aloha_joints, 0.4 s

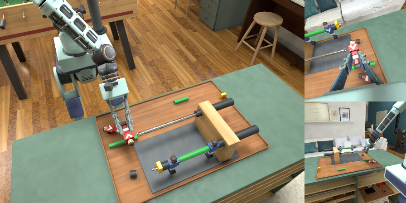R joints 33 36 53 133 52 -39 124, 554 76 930, 68 -1 -73, -1 -100 0, 23. Torso joints 353. Base. Camera 1017 3 1592, -61 25 -75, 39 92 -2
[0.580, 0.624, 0.925, 2.329, 0.915, -0.677, 2.169, 0.16, 0.353, 0.000, 0.000, 0.000]

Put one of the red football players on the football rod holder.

[0.554, 0.632, 0.923, 2.322, 0.926, -0.699, 2.169, 0.09, 0.353, 0.000, 0.000, 0.000]
